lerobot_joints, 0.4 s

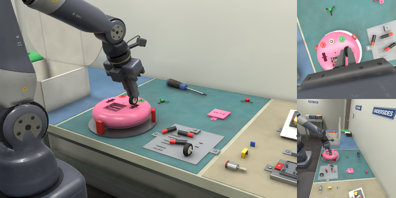R joints 11 6 114 7 39 -16, 419 -54 112, 36 0 -93, 1 -100 0, 11. Torso joints 398. Base. Camera -317 -677 464, 74 57 -36, 59 -80 -5
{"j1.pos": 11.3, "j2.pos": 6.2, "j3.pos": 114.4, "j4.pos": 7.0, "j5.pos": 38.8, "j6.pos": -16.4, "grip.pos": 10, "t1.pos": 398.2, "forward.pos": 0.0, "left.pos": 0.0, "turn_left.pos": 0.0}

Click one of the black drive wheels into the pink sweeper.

{"j1.pos": 11.8, "j2.pos": 7.4, "j3.pos": 115.3, "j4.pos": 7.9, "j5.pos": 36.6, "j6.pos": -17.6, "grip.pos": 0, "t1.pos": 398.2, "forward.pos": 0.0, "left.pos": 0.0, "turn_left.pos": 0.0}
